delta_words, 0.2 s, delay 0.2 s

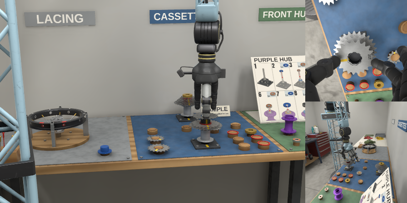R 183 362 1331, 0 100 -1, 12 1 99, 65, tips 0 -45 170, 30 95 176, 0 42 171, -30 96 176. Base. Camera 489, 0 24 97, 100 2 0

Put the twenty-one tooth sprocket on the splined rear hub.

R down 6 away 1 tipaway 0 close 15t500509499i500500500m500485497r500501499 B500500500
